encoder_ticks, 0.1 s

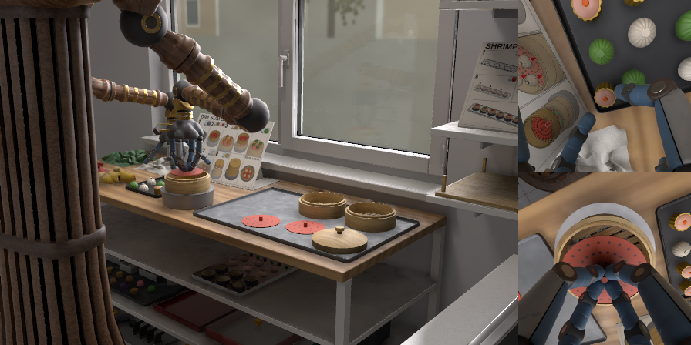R joints 29 51 -91 106 52 -99 61, 554 17 144, 0 0 -100, 97 23 0, 8, tips 0 -14 179, 14 0 179, 0 13 179, -13 0 179. L joints 35 61 -87 59 65 -76 44, 809 281 62, 1 -4 -100, -95 -31 0, 46, tips 0 33 179, 146 0 157, 0 -33 178, -144 0 159. Torso joints 490. Base. Camera -1127 -1369 670, 82 52 -25, 53 -85 0
2373,2631,1015,3253,2639,919,2742,8,0,-14,179,14,0,179,0,13,179,-13,0,179,2448,2743,1058,2719,2789,1183,2544,46,0,33,179,146,0,157,0,-33,178,-144,0,159,490,0,0,2048

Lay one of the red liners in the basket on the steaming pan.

2375,2629,1013,3250,2636,924,2738,0,0,-11,177,7,0,175,0,6,175,-6,0,175,2448,2743,1058,2718,2790,1183,2543,46,0,33,179,147,0,157,0,-33,178,-146,0,157,490,0,0,2048
